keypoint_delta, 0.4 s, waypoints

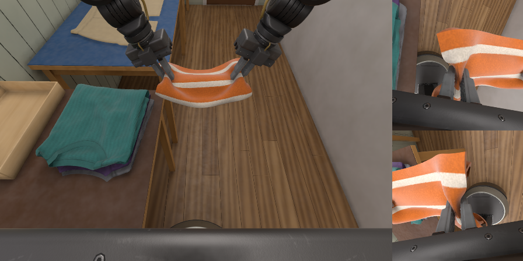R 123 363 442, -38 92 0, 92 38 1, 11. L -85 363 441, 38 92 0, 92 -38 1, 11. Base. Head 0 56. Camera 564, 0 83 56, 100 0 0

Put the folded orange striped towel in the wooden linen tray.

R501499499507503501498499500 L500500500494502500502498500 B605500500
